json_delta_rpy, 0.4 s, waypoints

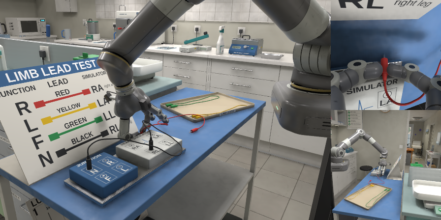R 571 68 32, -14 -31 -94, -37 -86 34, 5, tips 0 -17 157, 30 97 176, 0 12 159, -30 100 175. Base. Camera 298 857 409, 22 -92 -33, -97 -24 1

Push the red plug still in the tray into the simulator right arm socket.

{"arm": {"position": {"x": -0.9, "y": 0.8, "z": -0.2}, "rotation": {"roll": 0.0, "pitch": 0.0, "yaw": 0.1}, "grip": 0.00, "thumb": {"thumb_x": 0.0, "thumb_y": 14.2, "thumb_z": -7.3}, "index": {"index_x": 0.0, "index_y": -0.3, "index_z": -0.7}, "middle": {"middle_x": 0.0, "middle_y": -21.0, "middle_z": -12.9}, "ring": {"ring_x": 0.0, "ring_y": 2.5, "ring_z": -1.5}}}
